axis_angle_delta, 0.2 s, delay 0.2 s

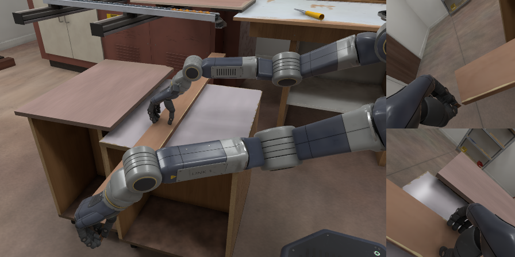R 745 -153 653, 0 0 -100, 100 7 0, 42, tips 15 19 124, 21 77 125, 4 75 125, -12 75 122, -27 77 109. L 656 347 637, 1 -1 -100, -96 -27 0, 0, tips 15 -42 124, 21 -52 126, 3 -53 125, -12 -47 122, -27 -49 109. Camera 293 717 1200, 31 -80 -51, -93 -36 0

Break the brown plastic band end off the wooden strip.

right position: -0.3 -0.1 -1.4; rotation: -0.22 0.97 -0.10 1.6; gripper: 3.7; thumb: 0.1 0.9 -0.1; index: 0.0 -0.2 0.0; middle: 0.0 -0.1 0.0; ring: 0.0 0.0 0.0; little: 0.0 0.1 0.0
left position: 0.1 0.7 -0.1; rotation: 0.04 0.02 1.00 6.1; thumb: 0.3 -2.2 -1.0; index: -0.1 1.4 -0.7; middle: 0.2 0.9 -0.4; ring: 0.0 0.0 0.0; little: -0.1 -0.1 0.0
